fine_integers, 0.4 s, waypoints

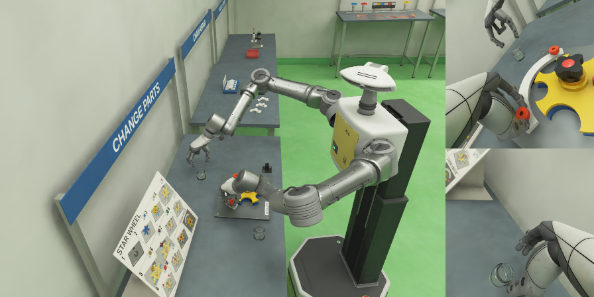R 752 -230 106, 0 0 -100, 97 25 0, 59, tips 12 13 134, 25 89 135, 7 88 136, -11 43 71. L 616 33 58, -1 -2 -100, -65 76 -1, 13, tips 16 -35 133, 27 -69 135, 1 -58 132, -11 -46 61. Base. Camera 696 1084 1070, -4 -83 -56, -100 8 -5
75212,-23001,10591,-19186,-24846,30,5904,1246,1323,13392,2542,8858,13538,694,8836,13558,-1093,4301,7116,61560,3322,5830,10871,-29322,207,1262,1600,-3468,13349,2656,-6881,13530,107,-5818,13194,-1071,-4617,6058,0,0,0

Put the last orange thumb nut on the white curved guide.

75219,-23069,10599,-19185,-24842,21,5911,1228,1280,13392,2541,8875,13539,692,8845,13557,-1095,4362,7082,61568,3287,5840,10147,-29533,187,1563,1604,-3385,13341,2740,-7021,13540,72,-6065,13205,-1068,-4544,6095,-9,-3,7
